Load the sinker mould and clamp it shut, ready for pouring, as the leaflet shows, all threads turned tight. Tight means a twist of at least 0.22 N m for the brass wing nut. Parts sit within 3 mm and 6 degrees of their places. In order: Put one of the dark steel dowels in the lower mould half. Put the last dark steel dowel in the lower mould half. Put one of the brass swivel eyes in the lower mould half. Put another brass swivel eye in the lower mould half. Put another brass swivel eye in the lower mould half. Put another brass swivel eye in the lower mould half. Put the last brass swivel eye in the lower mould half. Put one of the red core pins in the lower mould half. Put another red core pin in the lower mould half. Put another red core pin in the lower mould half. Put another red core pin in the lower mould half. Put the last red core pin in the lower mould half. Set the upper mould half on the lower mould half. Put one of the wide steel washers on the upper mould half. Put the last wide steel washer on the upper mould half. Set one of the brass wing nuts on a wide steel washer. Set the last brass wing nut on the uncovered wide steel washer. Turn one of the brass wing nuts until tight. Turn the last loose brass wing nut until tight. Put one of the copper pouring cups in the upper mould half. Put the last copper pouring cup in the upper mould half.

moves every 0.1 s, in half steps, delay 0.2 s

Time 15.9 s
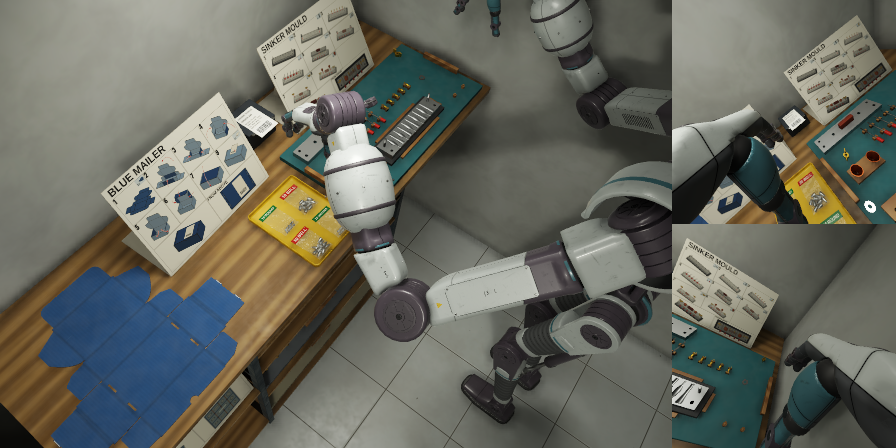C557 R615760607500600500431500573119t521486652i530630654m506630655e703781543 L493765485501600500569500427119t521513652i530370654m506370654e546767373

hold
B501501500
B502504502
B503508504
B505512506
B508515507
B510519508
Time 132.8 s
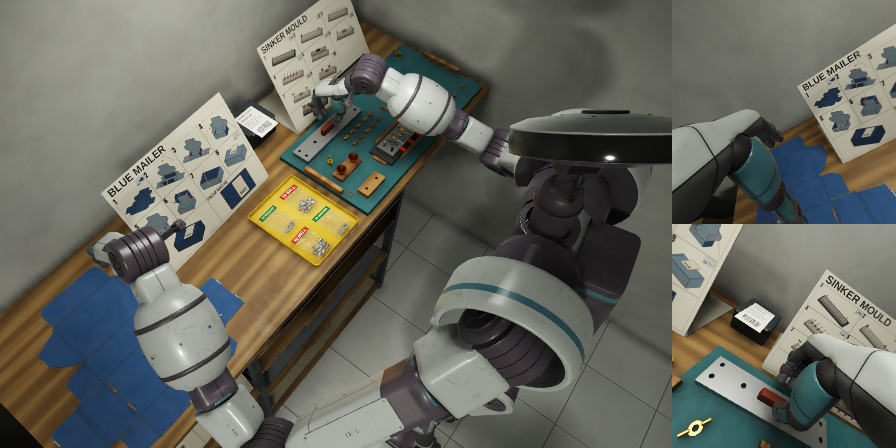C557 R503809550499600500420500561027t522534652i533582654m509582654e628792503 L397765391501600500586499448119t521513652i530370654m506370654e479767297

Ri500501500
hold
hold
hold
R504504500
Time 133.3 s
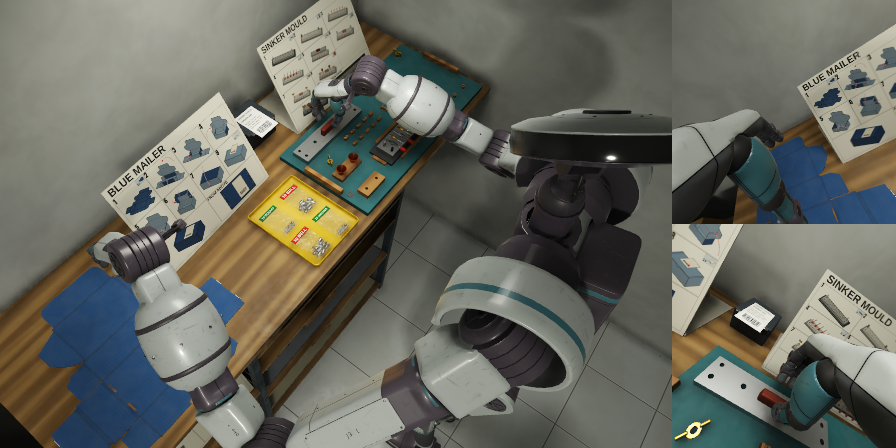C557 R503809550499600501420499560032t521531653i533584655m509584655e628793503 L397765391501600500586500448119t521513652i530370654m506370654e479767297

R506508498500502500500
R504518498
R502524500
R500526500
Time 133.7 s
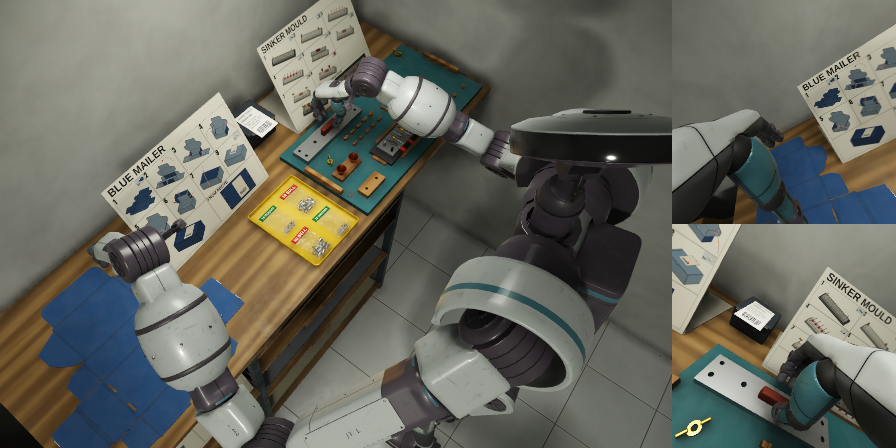C557 R504811550499600501421499561033t521531654i533584655m509584655e629793502 L397765391501600500586500448119t521513652i530370654m506370654e479767297

R500524500
R500520500
R500516500
R500510500
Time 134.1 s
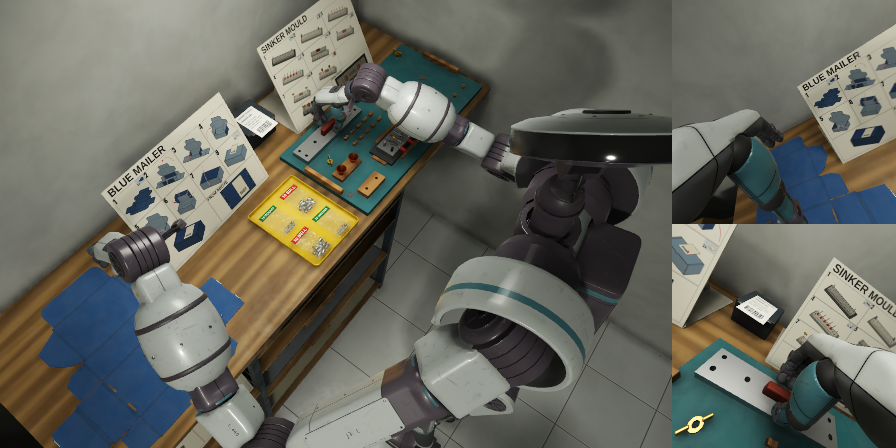C557 R504816550499600501421499561033t521531654i533584655m509584655e630794501 L397765391501600500586500448119t521513652i530370654m506370654e479767297

R500504500
hold
hold
Rt500503500i500498500m500498500
Rt500506500i500495500m500495500
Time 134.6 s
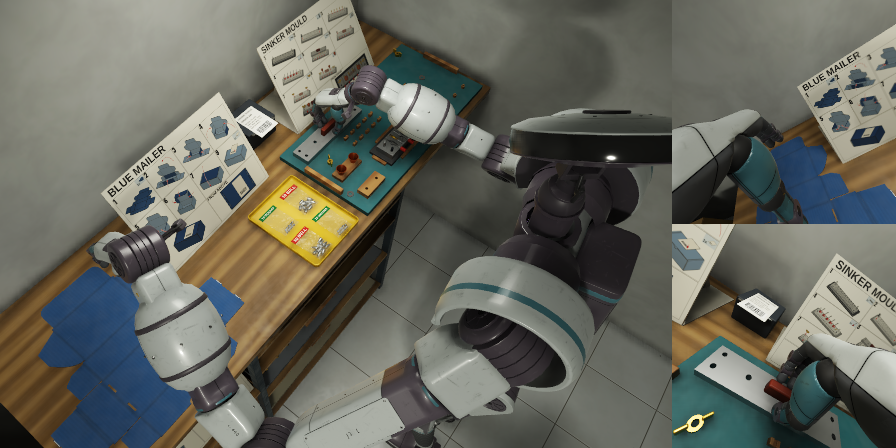C557 R504818550499600501421499561033t521531654i533584655m509584655e630795500 L397765391501600500586500448119t521513652i530370654m506370654e479767297

Rt500506500i500495500m500495500
Rt500506500i500494500m500495500
Rt500505500i500494500m500495500
Rt500505500i500494500m500495500
Rt500505500i500494500m500494500
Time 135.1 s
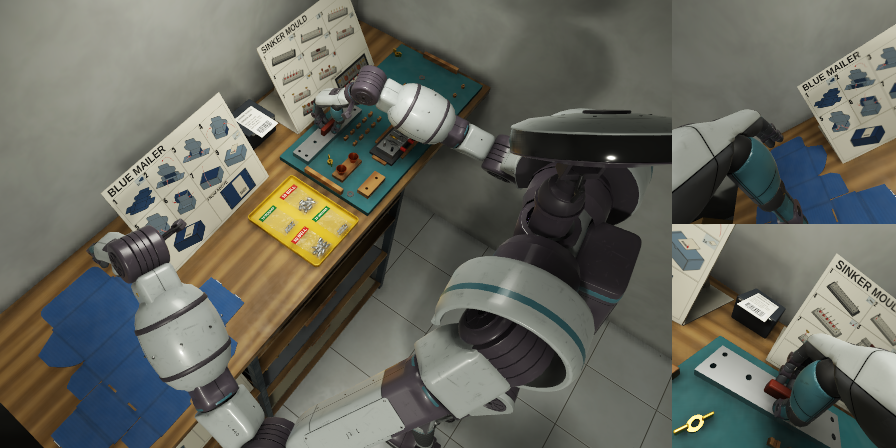C557 R504818550499600501421499561020t522538654i533578655m509579655e630795500 L397765391501600500586500448119t521513652i530370654m506370654e479767297

Rt500500499i500499500m500494500
Rt501513496i499493497m500494497
Rt502526491i498488495m499490494
Rt504536485i497483493m498485491
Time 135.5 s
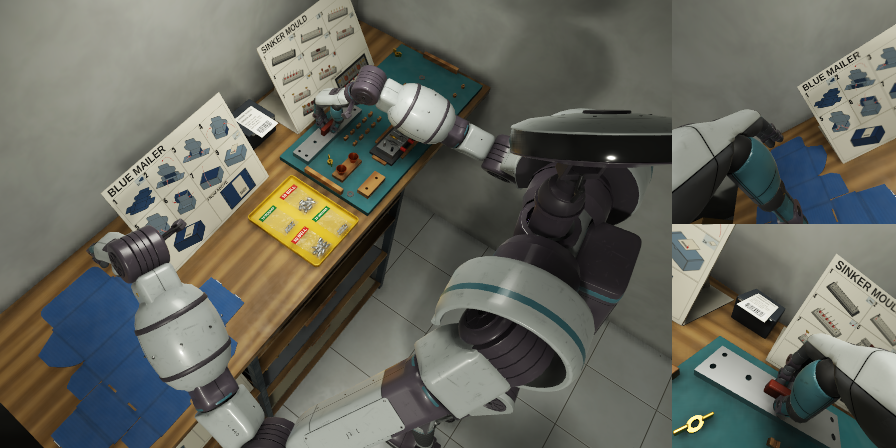C557 R504817550499600501421499561013t522540654i534574655m509574656e630795500 L397765391501600500586500448119t521513652i530370654m506370654e479767297

hold
Ri497483493m499484492
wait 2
R500480500
R500460500
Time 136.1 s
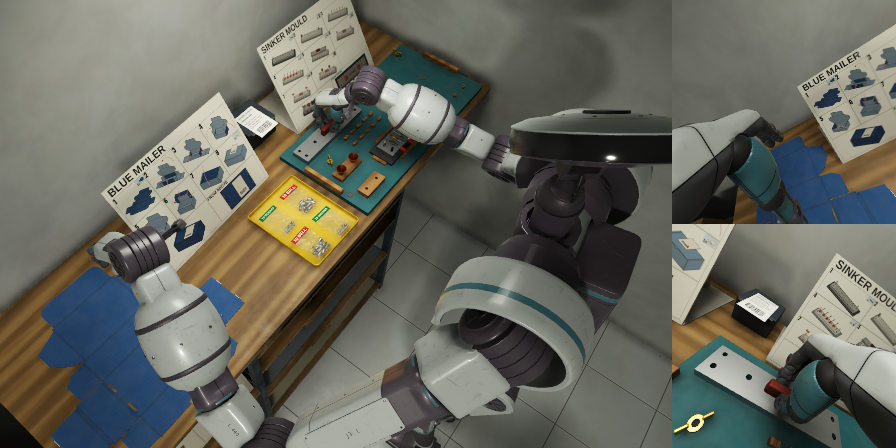C557 R504818550499600501421499561009t522543653i534573654m509573654e630795500 L397765391501600500586500448119t521513652i530370654m506370654e479767297

R504438502
R514426501
R536430502
R554442501
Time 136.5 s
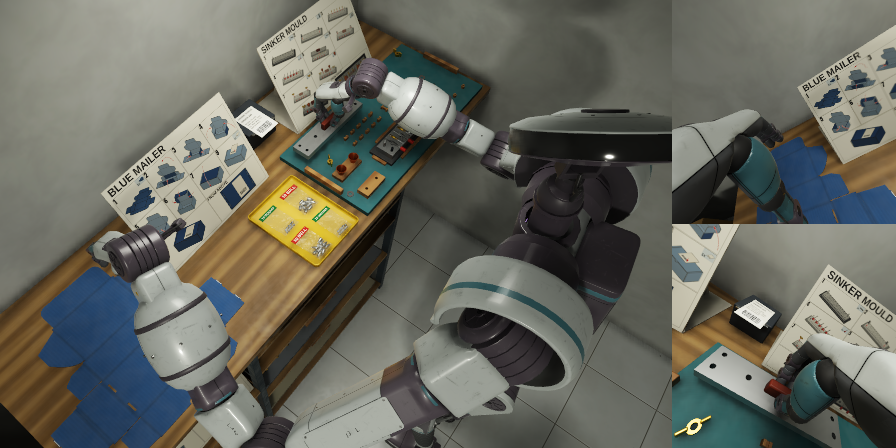C557 R504810551499600501421499561010t522543653i534573654m510573654e630793502 L397765392500600500586500448119t521513652i530370654m506370654e479767297

R568464504500496500500e554492507
R568480504500490500500e562492503
R558492503500476498500e565480512
R542490504500458498500
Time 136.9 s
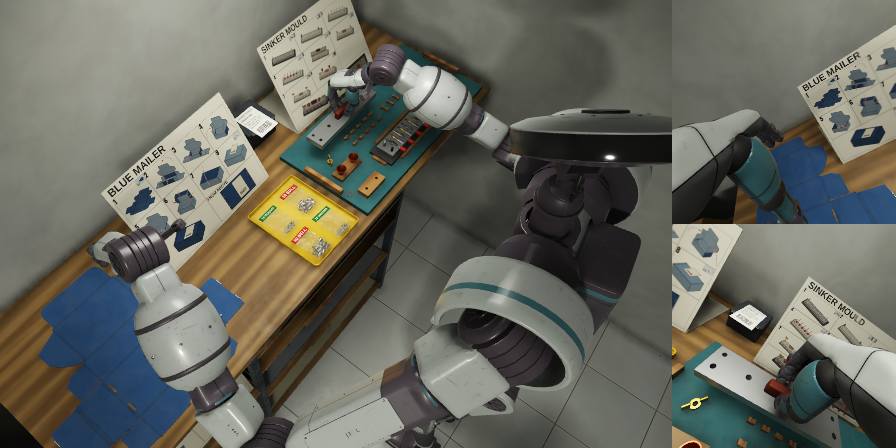C557 R516800551498600501420498559010t522543653i534573654m510573654e637790505 L397765392501600500586500448119t521513652i530370654m506370654e479767297

R536492504498450500500
R534494504498448500500
R532492504500448500500
R528492503500448500500
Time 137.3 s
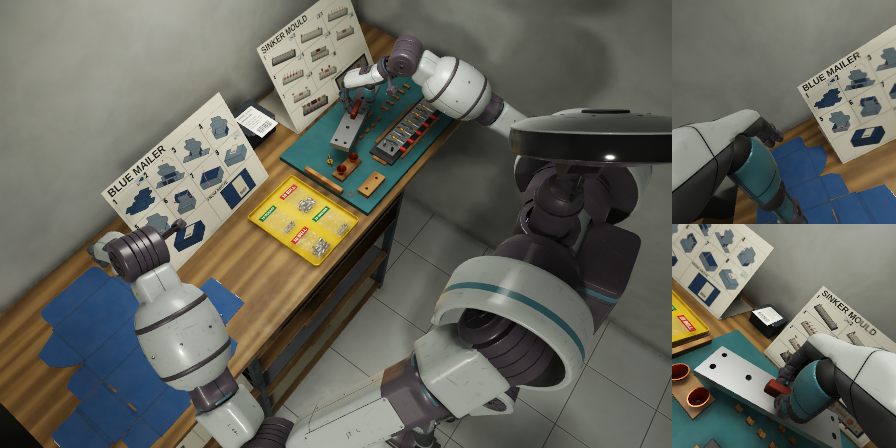C557 R525799552499600501406499533010t522543653i534573654m510573654e650785508 L397765392501600500586500448119t521513652i530370654m506370654e479767297

R528494502498448500500
R528494502498448500500
R526494503498450498500e497478518
R524494503498450498500
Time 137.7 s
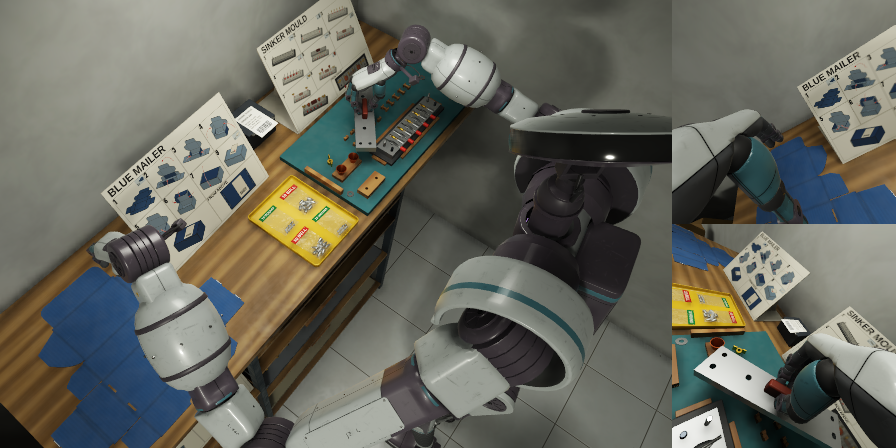C557 R531798552499600502400499495010t522543653i534573654m510573654e656777513 L397765392501600500586500448119t521513652i530370654m506370654e479767297

R524492501498448500500
R524492501500448500500
R524494501500448498500
R524494503500448498500
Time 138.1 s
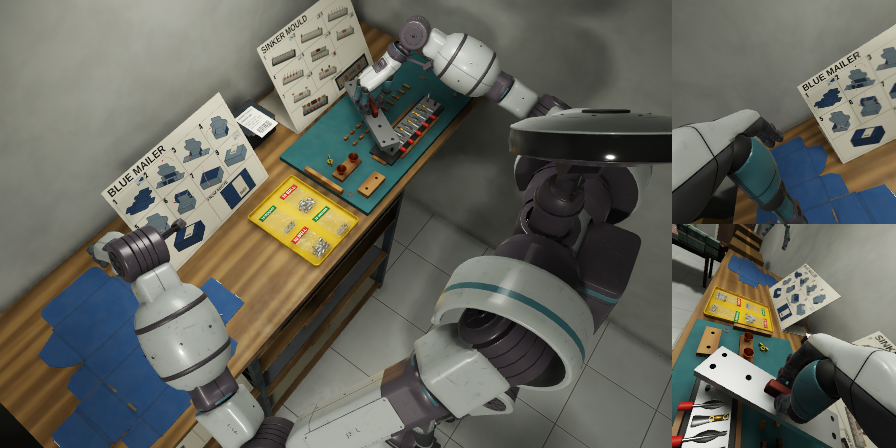C557 R537798552498600501409499458010t522543653i534573654m510573654e656772517 L397765392501600500586499448119t521513652i530370654m506370654e479767297

R522494501498448498500
R522494501498448498500
R522492501500448498500
R524492501500448498500e479470525
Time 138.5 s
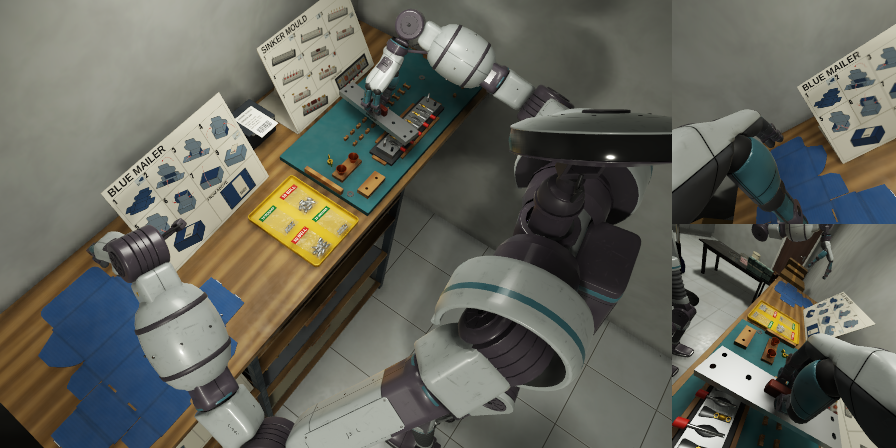C557 R542798553499600501432500427010t522543653i534573654m510573654e652768521 L397765392501600500586499448119t521513652i530370654m506370654e479767297

R522492501500448498500e488450533
R524494503500450498500e492438538
R524490503500450498500e492436534
R526492501500448498500e488442529
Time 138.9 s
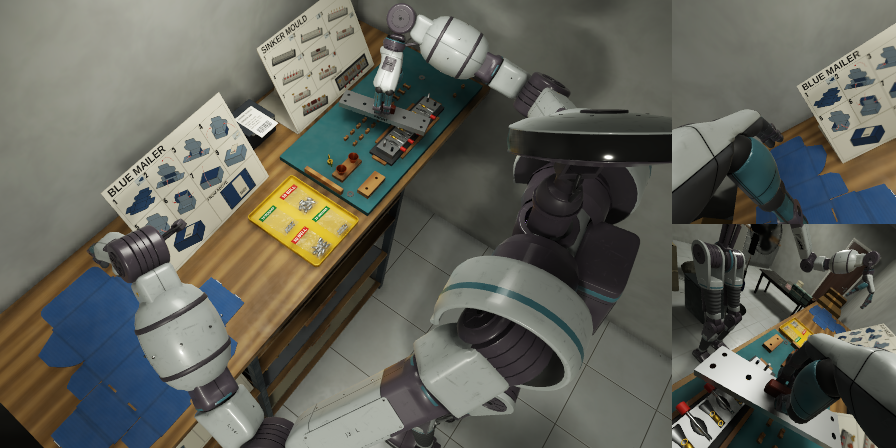C557 R547797553499600501465500407010t522543653i534573654m510573654e648762526 L397765392501600500586499448119t521513652i530370654m506370654e479768297

R524492501500448498500e489446525
R524494501500450498500e489448523
R524492499498450500500e491450522
R526492501500448500500e491452520
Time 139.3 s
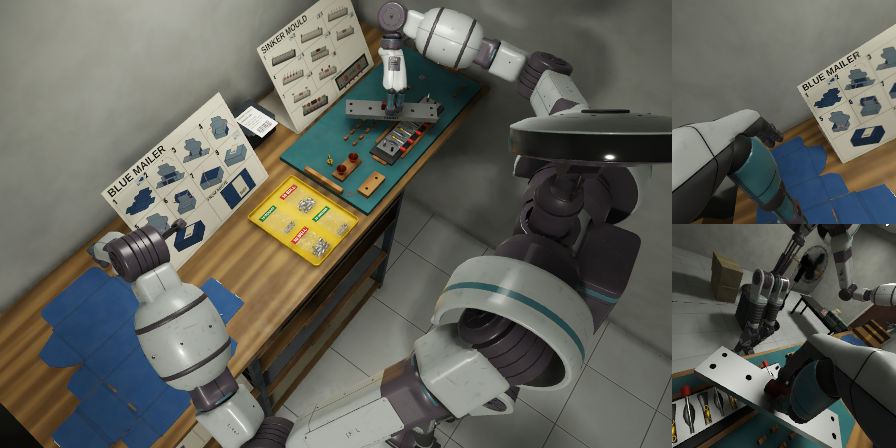C557 R552797554499600501502501400010t522543653i534573654m510573654e646749532 L397765392501600500586499448119t521513652i530370654m506370654e479767297

R528492502500448498500e493454518
R528490501500450498500e495454516
R528492500500450498500e499456512
R532492502500450498500e503460510
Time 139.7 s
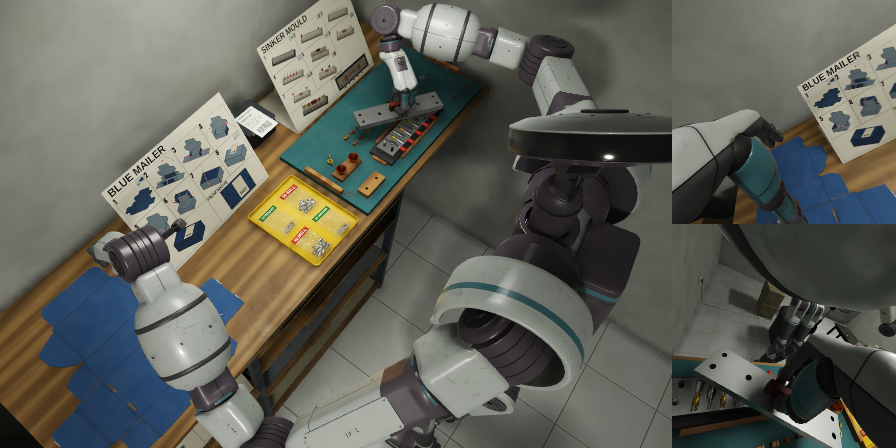C557 R558796554499600500540501408010t522543653i534573654m510573654e645739537 L397765392501600500586499448119t521513652i530370654m506370654e479767297

R534496502500450500500e510458509
R536502500500452500500e512458509
R528506502502466500500e512472505
R520512499502482498500e508492500
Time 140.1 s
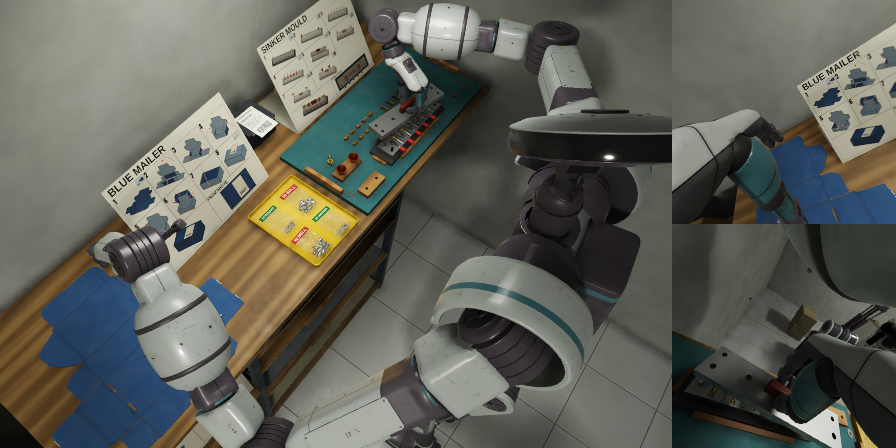C557 R564797555499600500571501429010t522543653i534573654m510573654e646730539 L397765392501600500586499448119t521513652i530370654m506370654e479768297

R510510499e504502498
R504502500500498500500e502500500
hold
R500496498
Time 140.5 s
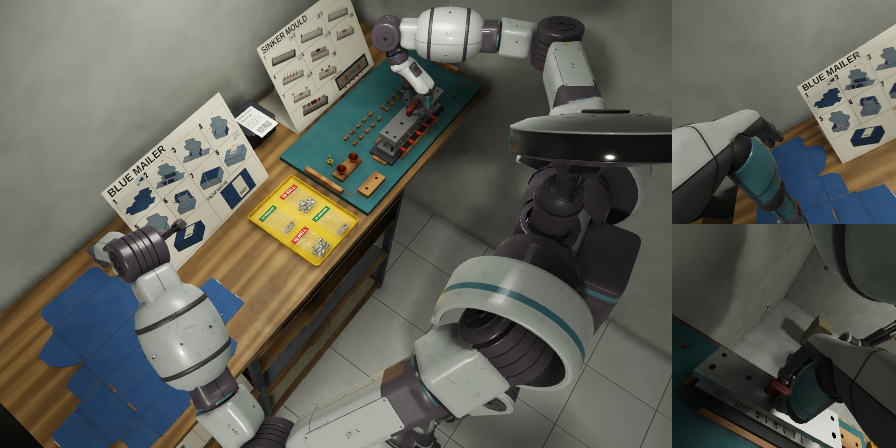C557 R568799555499600500579501439010t522543653i534573654m510573654e648727539 L397765392500600500586500448119t521513652i530370654m506370654e479767297

Rt505533486
hold
hold
hold
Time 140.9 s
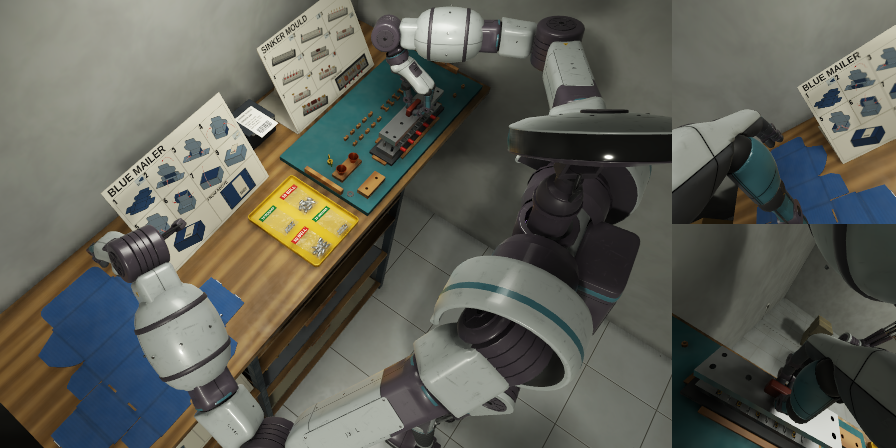C557 R568800555499600500579501439010t522543653i534573654m510573654e648727539 L397765392500600500586500448119t521513652i530370654m506370654e479767297

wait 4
R500492498
hold
hold
hold
